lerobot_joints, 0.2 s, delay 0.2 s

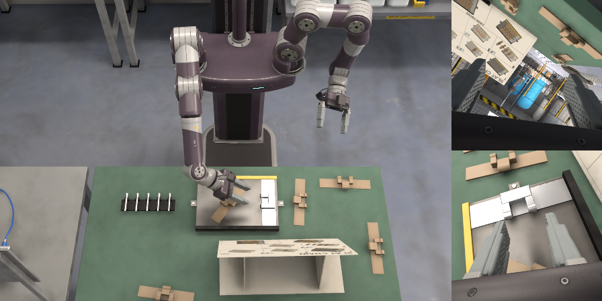R joints -5 39 65 27 -117 -58 -118, 556 20 90, 10 77 -64, 99 -12 0, 45. L joints 78 16 55 119 -83 -69 16, 304 343 141, 92 -15 -37, -3 90 -43, 94. Torso joints 754. Base. Camera 1378 -12 1775, -51 -2 -86, -1 100 -2
{"right_j1.pos": -4.6, "right_j2.pos": 38.6, "right_j3.pos": 64.8, "right_j4.pos": 26.7, "right_j5.pos": -117.0, "right_j6.pos": -58.0, "right_j7.pos": -118.0, "right_grip.pos": 48, "left_j1.pos": 78.3, "left_j2.pos": 16.3, "left_j3.pos": 54.9, "left_j4.pos": 119.4, "left_j5.pos": -83.5, "left_j6.pos": -68.9, "left_j7.pos": 16.3, "left_grip.pos": 100, "t1.pos": 753.8, "forward.pos": 0.0, "left.pos": 0.0, "turn_left.pos": 0.0}

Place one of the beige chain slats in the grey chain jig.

{"right_j1.pos": -4.0, "right_j2.pos": 35.2, "right_j3.pos": 68.2, "right_j4.pos": 28.4, "right_j5.pos": -114.9, "right_j6.pos": -55.5, "right_j7.pos": -118.5, "right_grip.pos": 81, "left_j1.pos": 78.3, "left_j2.pos": 16.3, "left_j3.pos": 54.9, "left_j4.pos": 119.4, "left_j5.pos": -83.5, "left_j6.pos": -68.9, "left_j7.pos": 16.2, "left_grip.pos": 100, "t1.pos": 753.8, "forward.pos": 0.2, "left.pos": -0.1, "turn_left.pos": 0.0}
